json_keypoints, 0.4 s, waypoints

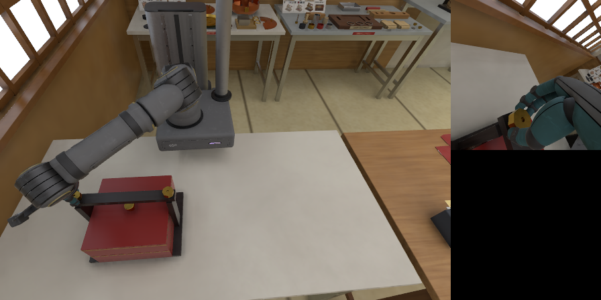R 422 -272 216, 1 -1 -100, -86 -50 0, 21, tips 12 20 104, 21 54 105, 5 55 105. Base. Camera 738 70 754, -63 9 -77, 10 99 4
{"arm": {"points": [421.2, -271.3, 335.6, 440.1, -261.5, 215.7, 404.4, -282.3, 215.5], "thumb": [12.3, 20.5, 104.2], "index": [21.0, 53.7, 104.8], "middle": [4.9, 55.3, 104.6]}, "base": [0.0, 0.0, 0.000]}

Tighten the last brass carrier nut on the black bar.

{"arm": {"points": [421.5, -271.2, 335.0, 433.8, -266.2, 215.1, 409.5, -276.6, 215.0], "thumb": [14.4, 33.4, 101.2], "index": [19.0, 46.6, 102.8], "middle": [4.9, 50.2, 103.1]}, "base": [0.2, -0.1, 0.000]}
